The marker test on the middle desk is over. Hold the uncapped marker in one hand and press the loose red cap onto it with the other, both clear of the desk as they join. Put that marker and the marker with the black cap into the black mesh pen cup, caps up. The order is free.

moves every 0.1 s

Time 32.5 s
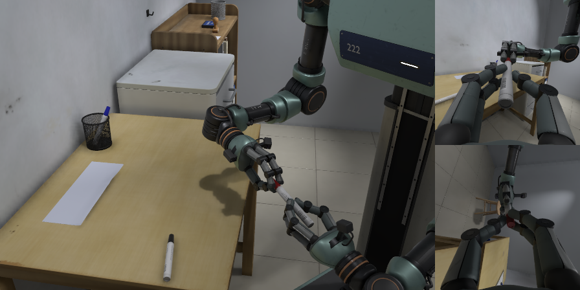C529 R531637446552522417512402482001t500491645i512509646m488510646e564624542 L541641431445475580582500557003t500513644i512491646m488496645e633626427

hold
R500499501
R497497506
R497496507
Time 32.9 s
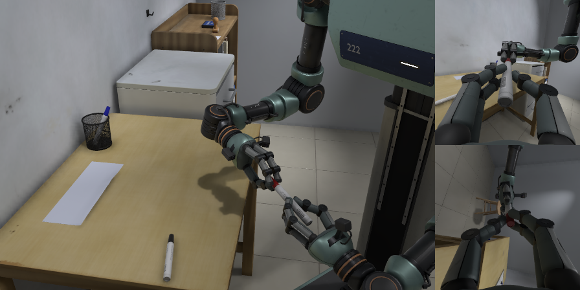C529 R530637448552522417512402482002t500491645i512509646m488510646e563624544 L540641432445474580582500557003t500514645i512491646m488496645e633626427

R497496507
R498498505
hold
hold
Li500513495m500507497
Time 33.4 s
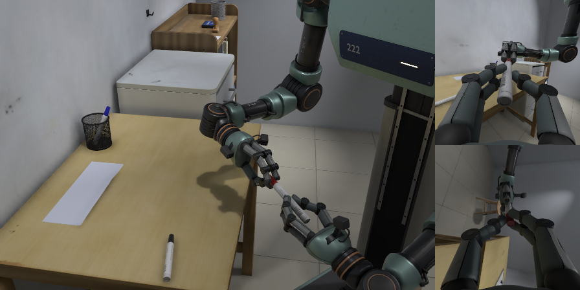C529 R529636449552521417512402482002t500491645i512509646m488510646e562623546 L539641433445474579582500557003t500514645i512491647m488495646e632626428

L501499500
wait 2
Rt500510495m500492497
L501499500
hold
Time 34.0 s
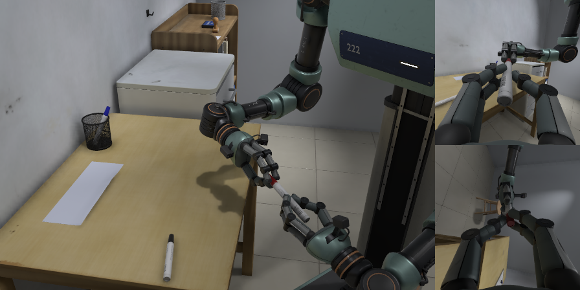C529 R529636449552521417512402482002t500491645i512509646m488511647e562623546 L539640433445474580582500557003t500514645i512491647m488495646e632626428

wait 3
Lt500494498i500506498m500503499
Lt500501500i500499500m500499500
Rt500508496i500494497m500492497 Lt500502500i500498500m500498500
Rt500507498i500495498m500493498 Lt500503500i500497500m500497500
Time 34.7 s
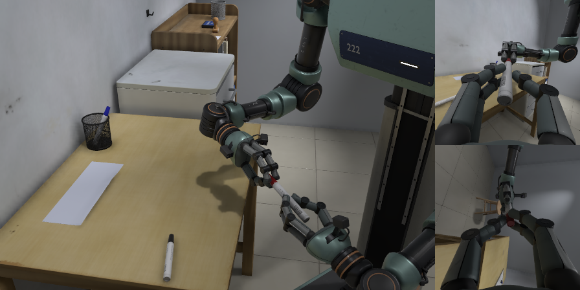C529 R529636449552521417512402482002t500491645i512509646m488511647e562623546 L539640433445475580582500557007t500516645i512489647m488494646e632626428

Lt500503500i500497500m500496500
Rt500507497 Lt500508500i500489499m500486500
Rm500493497 Lt500512500i500486499m500482500
Lt500509500i500489499m500486500
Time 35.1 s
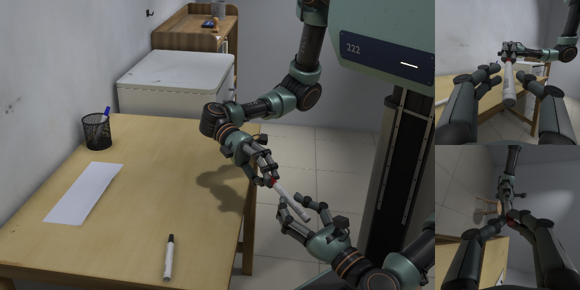C529 R529636449552521417512402482002t500491645i512510646m488511647e562623546 L539640433445475580582500557024t500523645i512481647m488483646e632626428

Lt500503500i500494500
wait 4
L501499501
hold
hold
R499498502 L502500499
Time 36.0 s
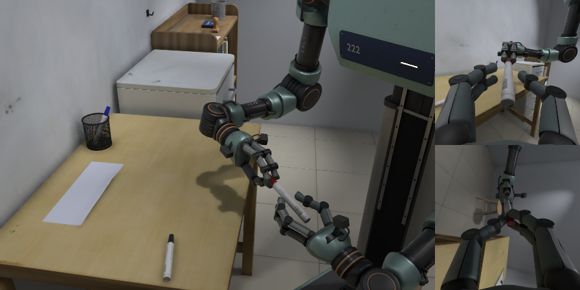C529 R529636449552521417512402482002t500491645i512510646m488511647e562623546 L539640433445475580582500557034t500527645i512475647m488475646e633626428

R493495512 L509504489
R484491523 L516507478500499500500
R472488532501500500500 L520507472497498498500
R460486536504502499500 L521506471494496495500
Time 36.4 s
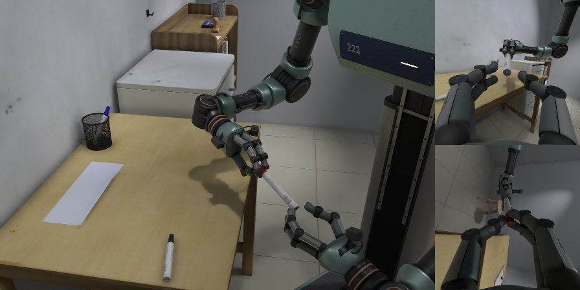C529 R522633458552522417512402482002t500491645i512510646m488511647e552618557 L545643425444477579581500558034t500527645i512475647m488475646e637626422

R451485534511505498500 L517503479491494492500
R446485529517507496500t500509496i500494497m500492496 L511500488488492489500
R443486523520510495500i500493497m500491496 L509499491487491488500
R441487520521512495500t500510495 L508499491487491488500
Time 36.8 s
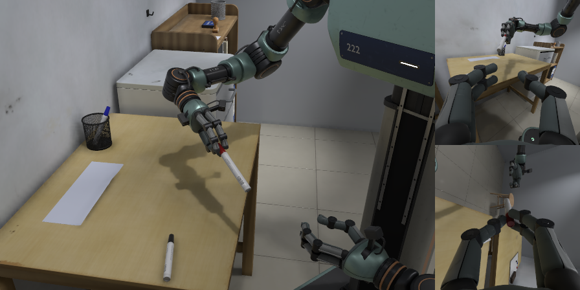C529 R502628469547535419506407463002t500491645i512509646m488511647e532605569 L550644418435495576576498565034t500526645i512475647m488475646e651623418

R442488521521513496500 L508499492487491489500
R442488523521514496500 L508498492487491488500
R445488527521515497500 L508499492487491488500
R448488531520516497500 L507499492487491488500
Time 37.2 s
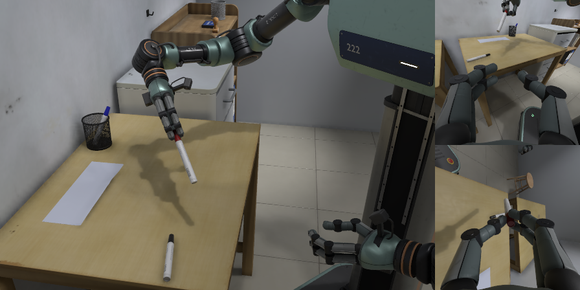C529 R476624479535557425491423437002t500491645i512509646m488511647e519596569 L552645414427522565566499575034t500526645i512475647m488475646e664618416

R450487535520517498500 L507498492486491488500
R452487538519518498500 L507498493486491489500
R455488541518519499500 L507498493487491489500
R457488544517520500500 L507499492487491488500
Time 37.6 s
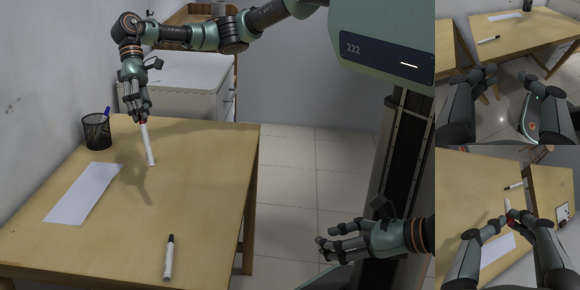C529 R451619497517578440467447422002t500491645i512509646m488511647e510587569 L555645410426549546555505584034t500526645i512475647m488475646e672614416

R460488546516520500500 L507499492487491488500
R463488547516520501500 L507498493487492488500
R465488550516521502500 L507498493486492488500
R468488552515521503500 L507499492486491488500
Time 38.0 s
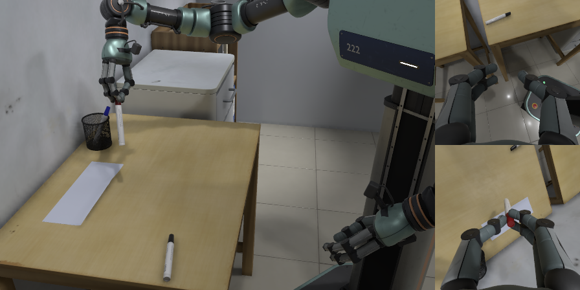C529 R434614518500590457443465425002t500491645i512509646m488511647e506579570 L558645406432569525545513588034t500526645i512475647m488475646e670616423

R474488554513521504500 L508499490488491489500
R478488556513522505500 L508499489489493490500
R481489558512522505500t500508497i500494498 L506499493493496494500
R484490558511521506500t500506498i500495498m500492497 L503500497
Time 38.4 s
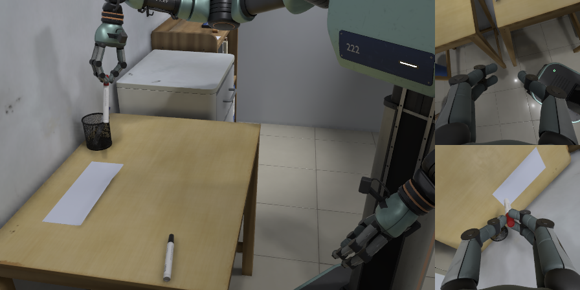C529 R422610543484596477423473441002t500491645i512509646m488511647e507571576 L561645403440580507538521590034t500526645i512475647m488475646e663619435

R485494558509517506500m500493497
R486498554506512505500
R488508538503507503500
R491515519
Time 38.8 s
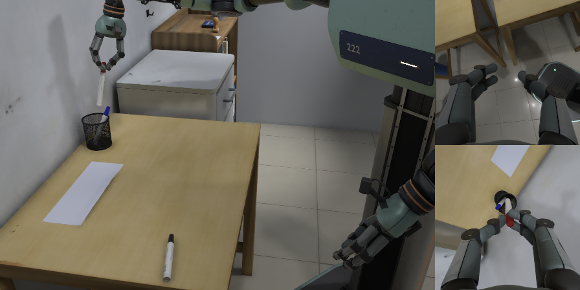C529 R416610565475596490415473455003t500490645i512509646m488510646e509565580 L561645402440580507538521590034t500526645i512475647m488475646e663619435

R495512507t500509496i500494498m500492497
R500503501501500500500
hold
hold
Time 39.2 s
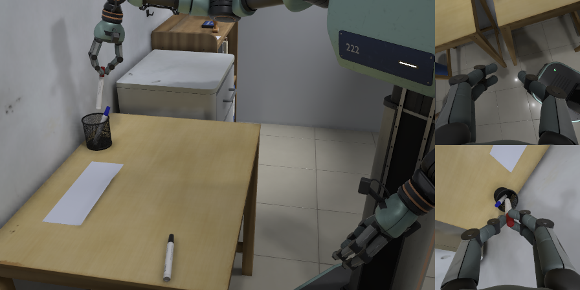C529 R414614567475596490415473455002t500491645i512509646m488510647e508567578 L561645402440580507538521590034t500526645i512475647m488475646e663619435

L502499500
R501499500
hold
hold
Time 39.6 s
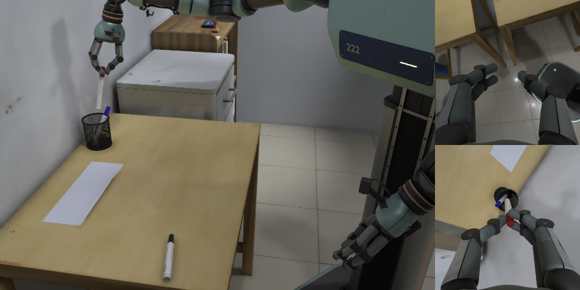C529 R414614567475596490415473455002t500491645i512509646m488511647e508567578 L561645402440580507538521590034t500526645i512475647m488475646e663619435

hold
R502505494501500500500
R501513489
R499522490502499499500
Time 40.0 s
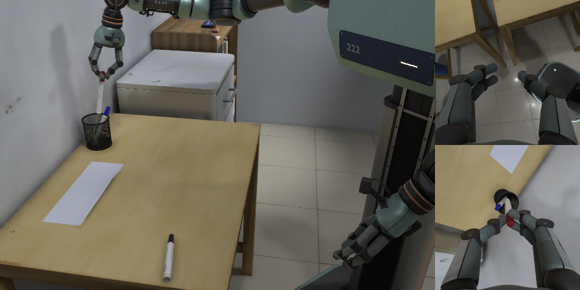C529 R414618564475596492415474454002t500491645i512509646m488511647e507569577 L561645402440580507538521590034t500526645i512475647m488475646e663619435

R497527494502499499500
R496530496502499499500
R496531497503500499500
R497530498
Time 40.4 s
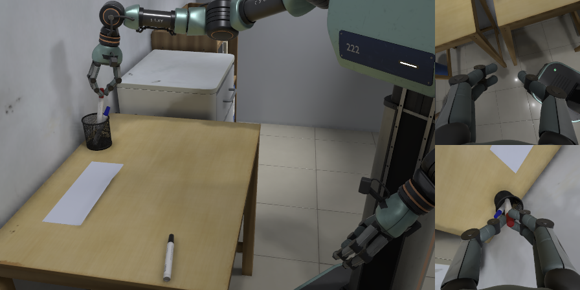C529 R412631562477597495415477453002t500491645i512509646m488511647e505578569 L561645402440580507538521590034t500526645i512475647m488475646e663619435

R498531498
R498528499
R498523498
R499517498
